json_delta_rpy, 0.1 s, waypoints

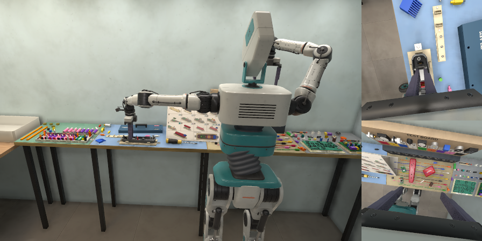R 405 -173 424, 0 0 -100, 0 -100 0, 128. L 333 707 37, 0 1 -100, 100 1 0, 14. Base. Camera -1081 322 712, 93 3 -35, 4 -100 2

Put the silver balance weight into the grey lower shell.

{"right": {"position": {"x": 0.1, "y": 0.6, "z": 0.0}}, "left": {"position": {"x": -0.3, "y": 0.2, "z": -8.8}, "rotation": {"roll": -0.4, "pitch": -0.4, "yaw": 0.0}, "grip": 0.07}}
